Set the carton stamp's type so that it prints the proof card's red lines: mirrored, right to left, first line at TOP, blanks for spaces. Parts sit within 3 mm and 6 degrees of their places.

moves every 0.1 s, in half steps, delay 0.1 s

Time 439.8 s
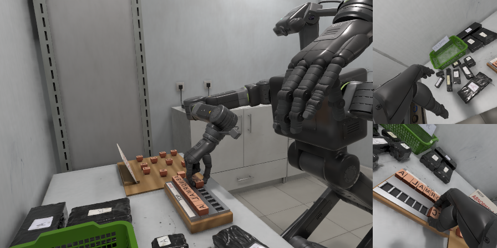C512 R507590435500600500407500464015t515526624i515566625m507545563r490543556l478542551e509542521 L548521341500600500592500539096t515512623i521394624m504394625r487393622l472396602e635516343

Rt500498500i500502500
R502494502t500495500i500506500m500500502r500499501l500499501
R500476504m500499506r500497503l500500503
R498458508t500497500r500498506l500499504e496474504
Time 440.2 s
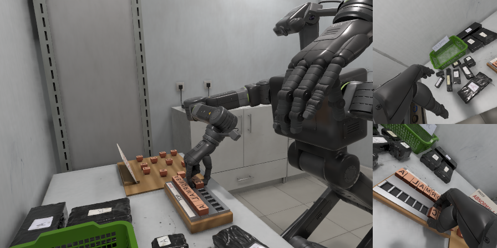C512 R507591435500600500407500464019t515523624i515569625m507545563r490542556l478542551e509542521 L548521341500600500592500539096t515512623i521394624m504394625r487393622l472396602e635516343

R486458522m500500506r500499504l501497504e496470520
R473470539500502500500m499500506r500500503l501498504
R455484563500504500500r500500502
R444496579500506500500r500500502l500500503
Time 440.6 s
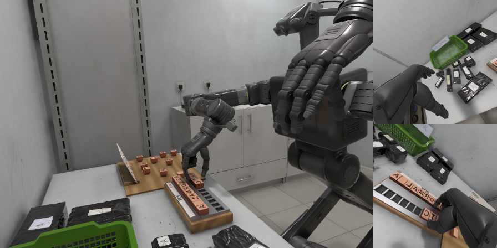C512 R504584438500600500407500464023t515520624i515573626m507544571r490540561l478539556e508538525 L548520341500600500592500539096t515512623i521394624m504394625r487393622l472396602e635516343

R436500587500508500500m500500502r500500502
R436500587500508500500r500500502e512494584
R436498587500506500500r500500502e516490582
R436498587500506500500r500500502e518490578
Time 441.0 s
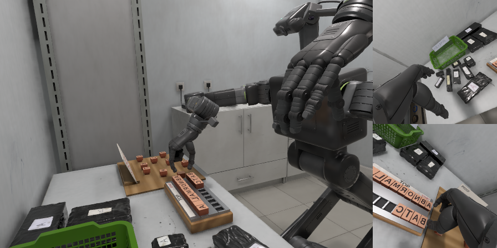C512 R492584454500600500405500469023t515520624i515573626m506543574r490540564l478539559e510538541 L548520341500600500592500539096t515512623i521394624m504394625r487393622l472396602e635516343

R436500587500508500500e522494575
R438504585500508500500
R448520571
R463536553500504500500
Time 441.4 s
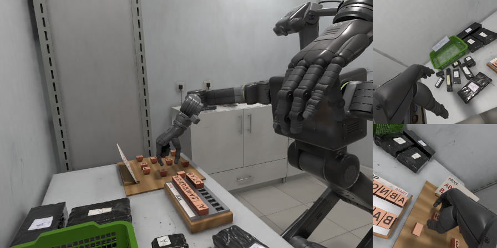C512 R479584470500600500404500473023t515520624i515573626m506543574r490540566l478539559e514536556 L548520341500600500592500539096t515512623i521394624m504394625r487393622l472396602e635516343

R479532530
hold
R500502502500500502500
hold
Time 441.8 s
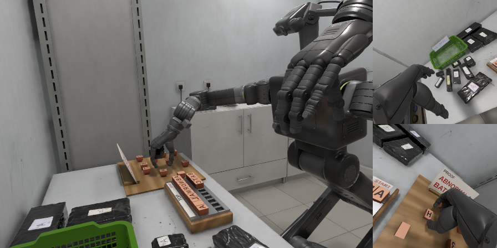C512 R473590477501600500403501475023t515520624i515573626m506543574r490540566l478539559e516538561 L548521341500600500592500539096t515512623i521394624m504394625r487393622l472396602e635516343

hold
R502498502
hold
hold
R502518502t500503500i500497500
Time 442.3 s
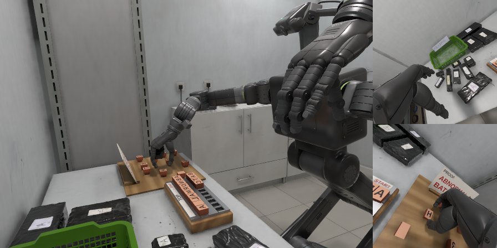C512 R473590477500600500403500475023t515520624i515573626m506543574r490540566l478539559e516538561 L548520341500600500592500539096t515512623i521394624m504394625r487393622l472396602e635516343

R502536502t500505499i500495499m500500499r500500499
R502538500t500502500i500497500m500501500r500501500
R500524500t500504500i500495500r500500501
R500512502m500500501r500500501
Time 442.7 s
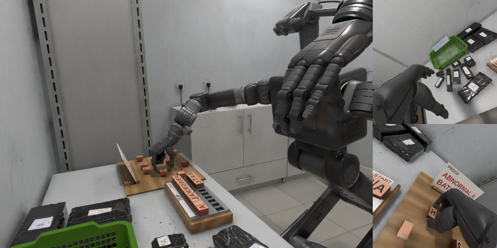C512 R474596477500600500403500475019t515523624i515570625m506544574r490540566l478539559e516541561 L548521341500600500592500539096t515512623i521394624m504394625r487393622l472396602e635516343

R502500502t500504500i500495500
R502470500t500504500i500495500
R504438496t500501500i500499500e494470498
R514418480t501505499i501494499m500500499r500500499e488462488
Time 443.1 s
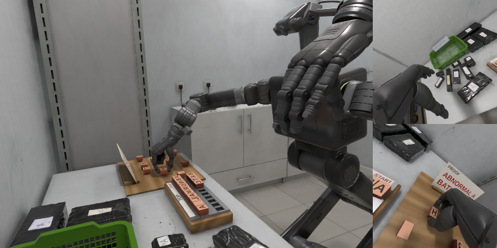C512 R474594477500600500403500475014t515526625i515566626m506543574r490540566l478539559e516541561 L548520341500600500592500539096t515512623i521394624m504394625r487393622l472396602e635516343

R531420463500498500500t501510498i501490497m500500497r500500497l501500497
R549442435500496500500t501513497i502487496
R562468415500494500500m500500497r500500497
R570490406500492498500t501514496i502487496m500500497r500500497l501501497e472498415
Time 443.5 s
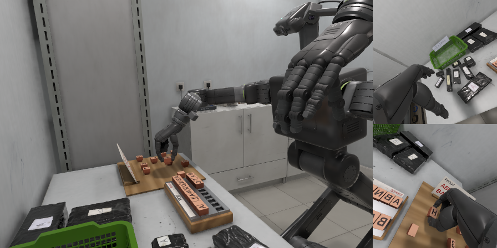C512 R480581468500600500404500473013t515527624i516565625m506543572r490540564l479539557e514535556 L548520341500600500592500539096t515512623i521394624m504394625r487393622l472396602e635516343

R572496404500492500500m500500497r500500497e476498407
R572498404500492500500m500500497r500500497e480500404
R572496404500492500500m500500497r500500497l500500498e486502402
R572498406500492500500e492504396
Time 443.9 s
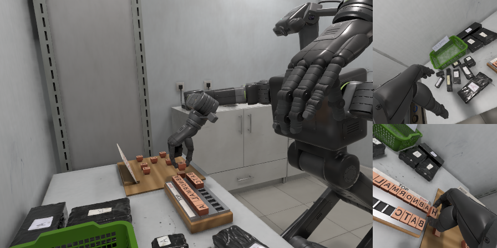C512 R495580448500600500405500468012t515527624i516565625m506544568r490540560l479540554e509535538 L548521341500600500592500539096t515512623i521394624m504394625r487393622l472396602e635516343

R568498409500494500500m500500497r500501497l500500498e500504398
R558502423498494500500e504504414
R543506443m500500497l500501499
R525506473
